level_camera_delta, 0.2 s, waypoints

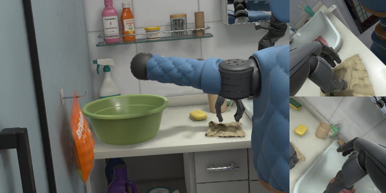R 436 313 1752, 0 100 0, -12 0 99, 96, tips 17 -13 122, 29 106 123, 6 107 125, -18 107 121. L 279 507 1726, -3 100 -1, -100 -3 2, 44, tips 17 -16 124, 26 -77 125, 6 -77 124, -15 -78 121. Camera 567, -2 22 97, 100 8 0

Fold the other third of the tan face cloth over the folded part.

R501500500 L515505492500566500500t500500500i500500500m500500500r500500500
